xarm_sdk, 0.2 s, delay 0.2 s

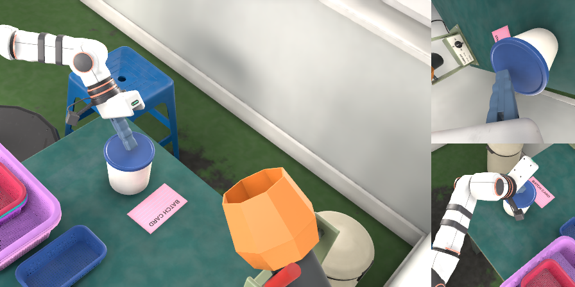R 523 -485 134, 47 -47 -74, -53 52 -67, 0. Camera 565 -1288 1059, 12 66 -74, 99 -4 13
arm.set_servo_cartesian([523.3, -485.4, 134.5, -138.0, 0.0, -134.8])
arm.set_gripper_position(0)

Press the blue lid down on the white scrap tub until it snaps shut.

arm.set_servo_cartesian([523.6, -485.0, 129.7, -138.0, 0.0, -134.8])
